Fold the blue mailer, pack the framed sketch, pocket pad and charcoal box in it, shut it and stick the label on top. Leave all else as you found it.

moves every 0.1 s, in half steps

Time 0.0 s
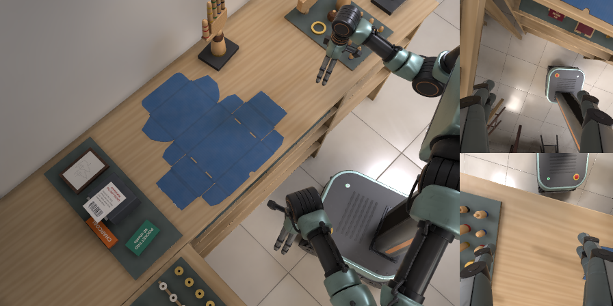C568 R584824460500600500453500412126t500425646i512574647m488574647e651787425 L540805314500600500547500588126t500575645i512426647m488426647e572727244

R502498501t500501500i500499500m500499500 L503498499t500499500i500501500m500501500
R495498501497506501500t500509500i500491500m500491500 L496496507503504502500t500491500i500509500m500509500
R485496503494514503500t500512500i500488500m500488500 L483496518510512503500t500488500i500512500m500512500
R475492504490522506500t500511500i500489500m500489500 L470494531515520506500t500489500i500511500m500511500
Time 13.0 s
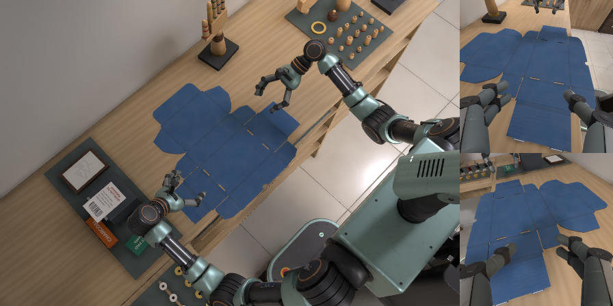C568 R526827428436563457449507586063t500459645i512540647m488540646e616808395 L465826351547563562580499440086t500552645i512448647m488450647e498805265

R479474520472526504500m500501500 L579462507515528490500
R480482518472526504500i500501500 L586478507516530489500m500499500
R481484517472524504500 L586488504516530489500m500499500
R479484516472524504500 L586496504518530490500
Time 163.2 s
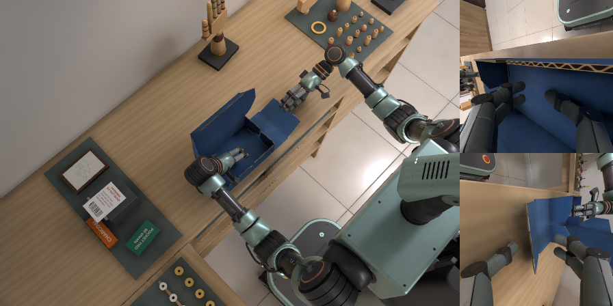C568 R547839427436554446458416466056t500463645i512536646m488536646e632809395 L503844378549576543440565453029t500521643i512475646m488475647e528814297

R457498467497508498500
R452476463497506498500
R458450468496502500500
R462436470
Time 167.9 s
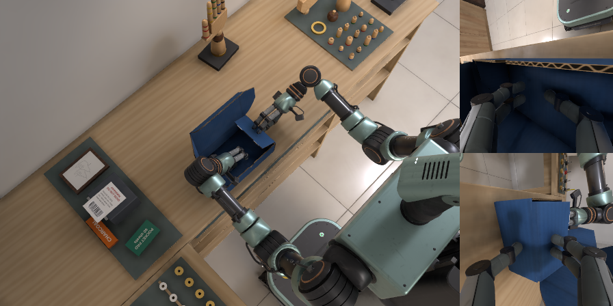C568 R522832402432545442467411469044t500469646i512531647m488530647e615815380 L503844378549576543440565453029t500521642i512475646m488475647e528814297

R488534493520504470500
R488548493515506471500i500498500
R491538495507504481500
R496522500i500497500
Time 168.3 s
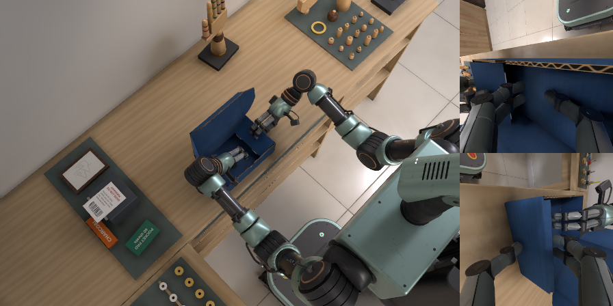C568 R521838401440563450451422461046t500469645i512532647m488532647e610816375 L503844378549576543440565453029t500521642i512475646m488475647e528814297

Rm500497500
R496510500i500497500m500496499
R496508500i500497500
R496508500501498498500t500497500i500499500m500498499
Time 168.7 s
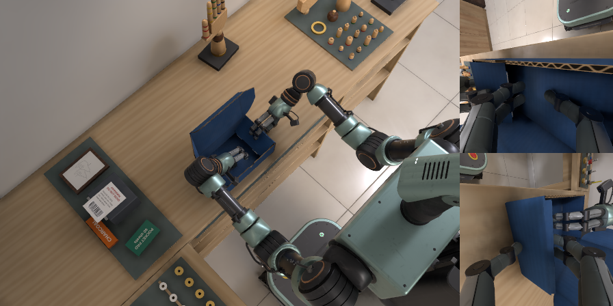C568 R521839401440563450451422461045t500469645i512531647m488532646e610816375 L503844378549576543440565453029t500521642i512475646m488475647e528814297

R494506499508496491500
R492502498515494483500t500497500i500501500
R491500499517494480500t500498500m500498500
R491502499517494480500
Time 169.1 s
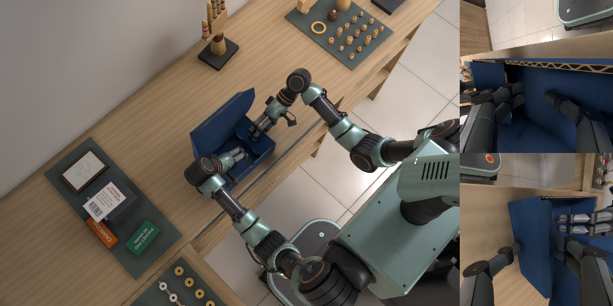C568 R520838400450574456444433451049t500466645i512532647m488532646e605815373 L503844378549576543440565453029t500521642i512475646m488475647e528814297

R491500499518494481500t500501500
R493500500517494482500t500505500i500499500m500500501
R493502500509496489500
R495504501503498495500t500505500m500501500
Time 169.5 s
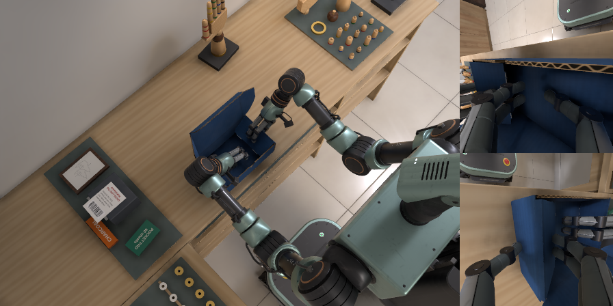C568 R520838400459583462440444443046t500469645i512532647m488533647e598813370 L503844378549576543440565453029t500521642i512475646m488475647e528814297

R496506502t500501500m500499500
R498508503t500505499i500495499m500494499
R500508504
Rt500505499i500494499
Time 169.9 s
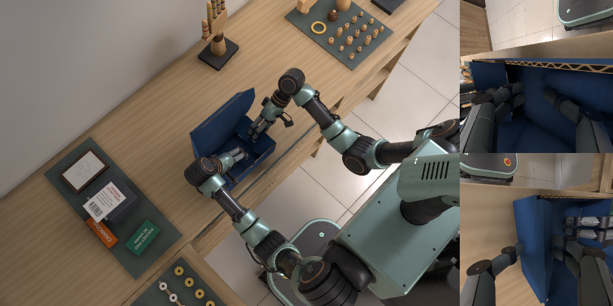C568 R520839400459583462440444443042t500471645i512530646m488530646e598813370 L503844378549576543440565453029t500521642i512475646m488475647e528814297

R498506503t500505499m500495499
R498506503i500496500
R499506506i500496500
Rt500504500m500497500
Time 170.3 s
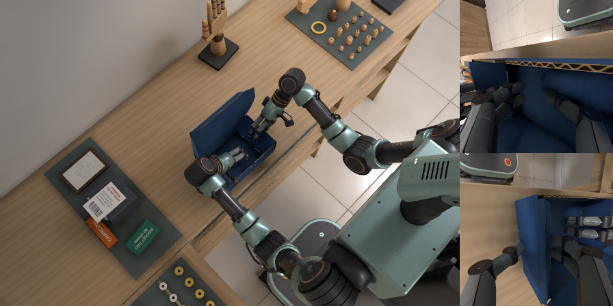C568 R521839401459583462440444443036t500474645i512527646m488528646e599813371 L503844378549576543440565453029t500521642i512475646m488475647e528814297

R498506503t500504500i500496500m500496500
R500506504t500505499i500495499
R500506504t500506499i500494499m500494499
R499506506t500507499i500493499m500493499
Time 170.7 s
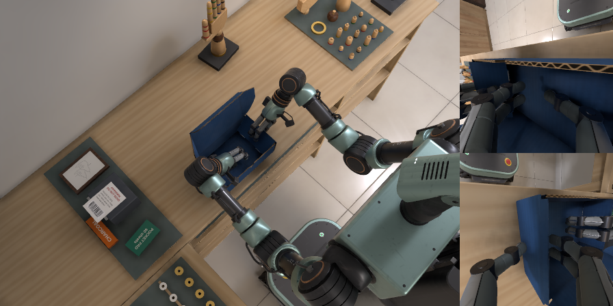C568 R521840401459583462440444443032t500477645i512526646m488527646e599813371 L503844378549576543440565453029t500521642i512475646m488475647e528814297

R499506506t500507498i500492498m500492498 Lt500540504
R500506507t500507498i500490498m500491498
Rt500508498i500490498m500490498
R500504507i500490498m500490498
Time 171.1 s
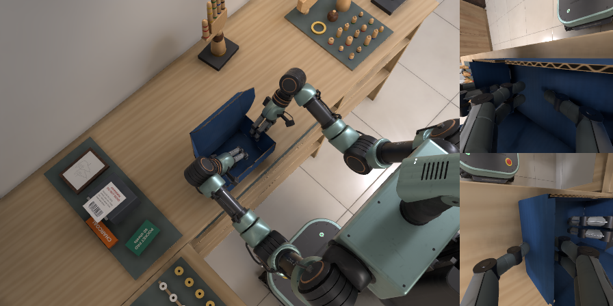C568 R521841402459583462440444443022t500482644i512521646m488521646e599813371 L503844378549576543440565453029t500521642i512475646m488475647e528814297

Rt500508498i500490498m500490498
R501502505t500509497i500490497m500491497
R500504504t500509497i500490497m500490497
R499506506t500510497i500489497m500489497
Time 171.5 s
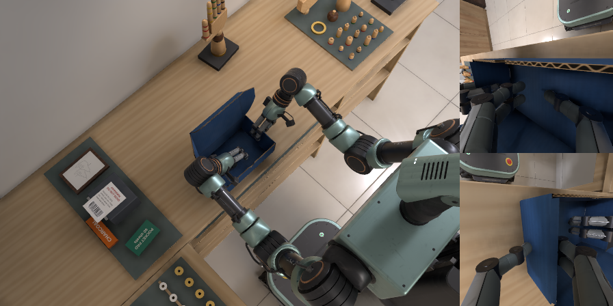C568 R521841402459583462440444443017t500485643i512519646m488519646e600813371 L503844378549576543440565453029t500521642i512475646m488475647e528814297

R500508504i500488496m500488496
R500508504t500510496i500487496m500487496
R498510503t500511496i500486495m500486495
R498512503t500511496i500485495
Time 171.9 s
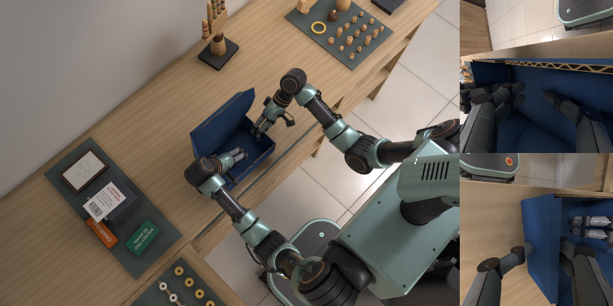C568 R522841402459583462440444443014t500487643i512518646m488518646e600813372 L503844378549576543440565453029t500521642i512475646m488475647e528814297

R498512503t500512496i500485495m500485495
R498514503t500512495i500484494m500485495
R496516502t500512495i500484494m500484495
R496516502t500513495i500484494m500484494
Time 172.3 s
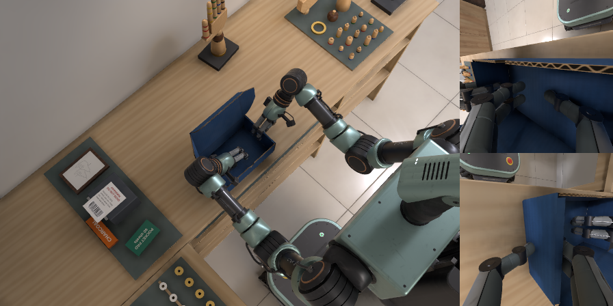C568 R522842402459583462440444443008t500490642i512515645m488515645e600813372 L503844378549576543440565453029t500521642i512475646m488475647e528814297

R496516502
R495516501t500513495i500484494m500484494 Lt500541504
hold
hold
R494522499t500510496
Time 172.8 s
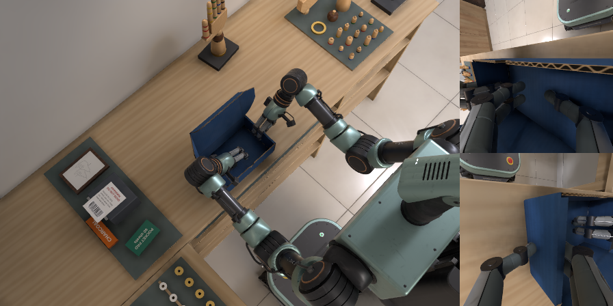C568 R522843403459583462440444443005t500492642i512514645m488515645e601813372 L503844378549576543440565454029t500521643i512475646m488475647e528814297

R494532499t500508497i500485494m500485494
R494538499t500509496i500488496m500488496
R494544499t500507498i500488496m500489496 Lt500540503
R492550498t500505499i500488496
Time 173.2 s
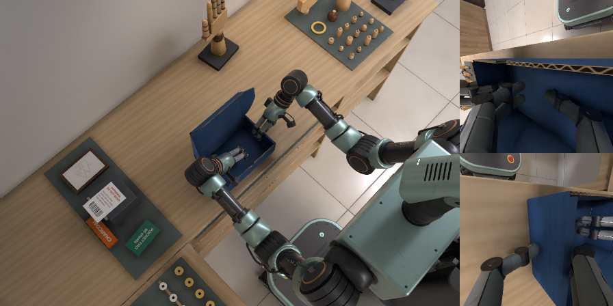C568 R522845403459583463440444442004t500496638i512517646m488517646e601813372 L503843378548576544440565454030t500522643i512475646m488475647e527814297

R492554498t500503501
R493550496i500487496m500487496
hold
Rt500502502m500487497
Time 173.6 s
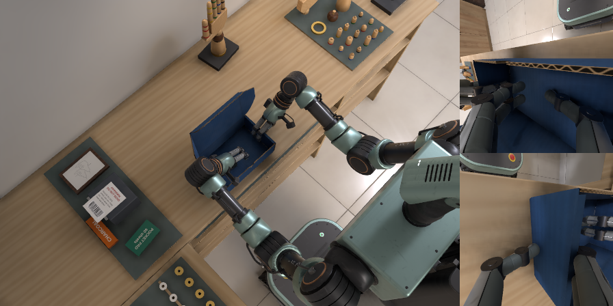C568 R522846403459584464440445441004t500496638i512518645m488518645e601814371 L503843378548576544439565454030t500522643i512475646m488475647e527814297

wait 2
Ri500487497
Rm500487496
R494540494t500507498i500482494m500483494
R495538497t500508498m500482494
R495536497
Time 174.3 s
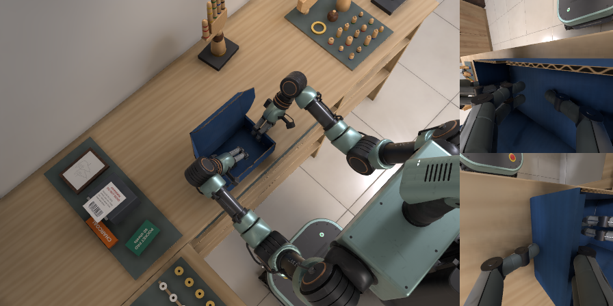C568 R522846403459584464440445441004t500496638i512517645m488517645e601814371 L503843378548576544440565454030t500522643i512475646m488475647e527814297

R497534498
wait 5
R497530498
R496526500
R497522501
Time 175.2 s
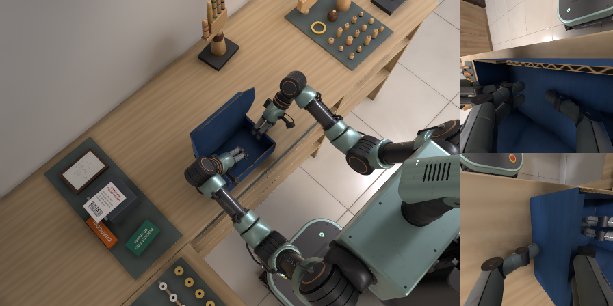C568 R522846403459584464440446441004t500496638i512517645m488517645e601814371 L503843378549576544440565454030t500522643i512475646m488475647e527814297

R496518502
R496516502
R496512502
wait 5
R497516505
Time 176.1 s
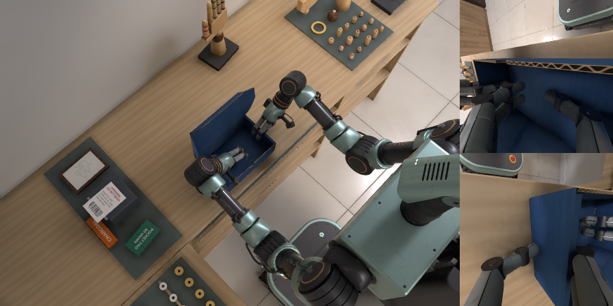C568 R522846403460584464440446441003t500496639i512516646m488516646e601814371 L503843378549576544440565454030t500522643i512475646m488475647e528814297

R497520505
R497524505
R497526505t500507498i500487496m500488496
Rt500502500i500496499m500496499 Lt500539503
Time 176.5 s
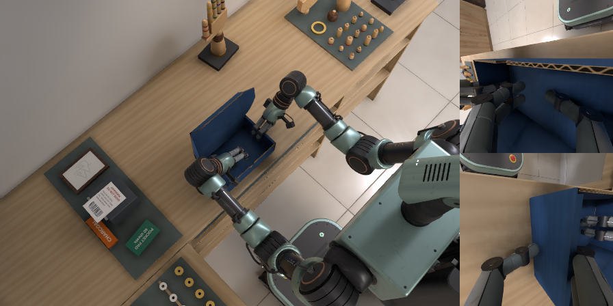C568 R522846403460584464440446441003t500496639i512517646m488517646e601813371 L503843378549576544440565454030t500522643i512475646m488475647e528814297

R497526505t500499500i500501500m500501500
Rt500497501i500501500m500501500
R498524503t500495502i500501500m500501500
R498522503
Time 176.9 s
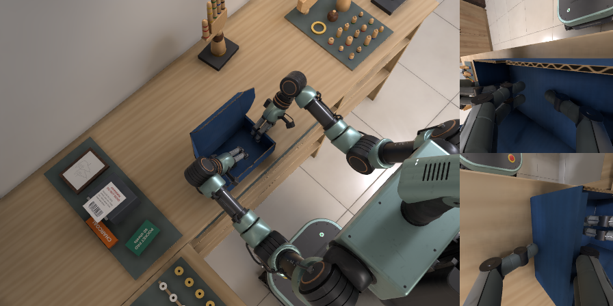C568 R522847403459583463440444442012t500493639i512523646m488523646e601814372 L503844378549576544440565454029t500521643i512475646m488475647e528814297

Rt500497501
hold
Rt500499500i500495499m500496499
hold
Ri500494499m500495499
hold
Ri500494499m500495499
hold
Ri500493499m500494500
hold
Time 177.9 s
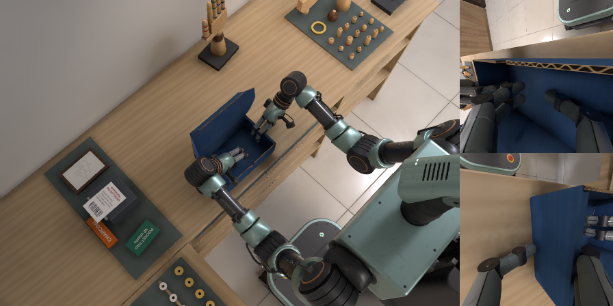C568 R522847403458583462441444443014t500491640i512522645m488522646e602814372 L503844378549576544440565454029t500521643i512475646m488475647e528814297

R498516503
R498512503i500493499m500494499
R498510503t500501500
R498506503i500495500
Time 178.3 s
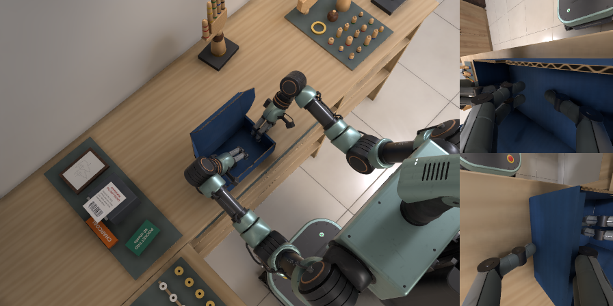C568 R522846403459583462440444443011t500491640i512519645m488519646e601814372 L503844378549576543440565454029t500521643i512475646m488475647e528814297

R496504502
R495502504t500501499i500497500
R495498504m500498500
R495496504t500502499i500499500m500499500
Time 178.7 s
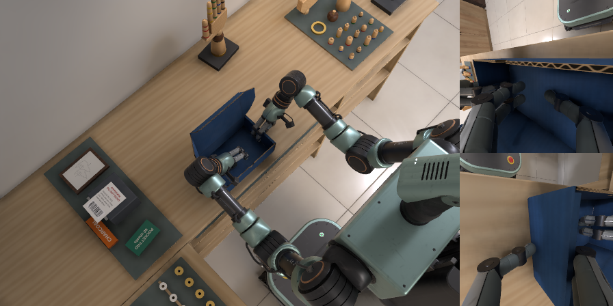C568 R522846403459583462440444443010t500491640i512518646m488518645e601814372 L503844378549576543440565453029t500521642i512475646m488475647e528814297

Rt500502499
Ri500500499m500501500
R496500502i500501500
Rt500502499m500501500
Ri500501500m500501500
Ri500502500m500502500
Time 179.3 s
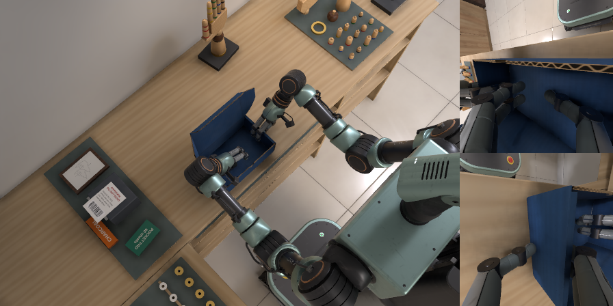C568 R522845403459583462440444443011t500491640i512519646m488519646e601813372 L503844378549576543440565453029t500521642i512475646m488475647e528814297

R496500502t500497500i500505500m500505500
R496490502t500488504i500507501m500506501
R496480502t500483505i500505501
R497486501i500503501
